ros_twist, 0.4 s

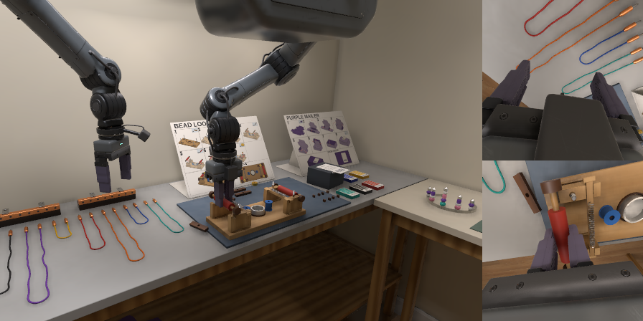R 232 -14 99, 0 0 -100, 1 -100 0, 21. L 390 239 160, 0 0 -100, 72 -70 0, 94. Base. Camera -459 417 457, 78 -56 -28, -57 -82 2

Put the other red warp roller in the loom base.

right_twist: {linear: {x: 0.001, y: 0.000, z: -0.042}, angular: {x: 0.00, y: 0.00, z: 0.00}}
right_gripper: {position: 0.016}
left_twist: {linear: {x: 0.000, y: 0.000, z: 0.000}, angular: {x: 0.00, y: 0.00, z: 0.00}}
left_gripper: {position: 0.094}
cmd_vel: {linear: {x: 0.000, y: 0.000}, angular: {z: 0.000}}
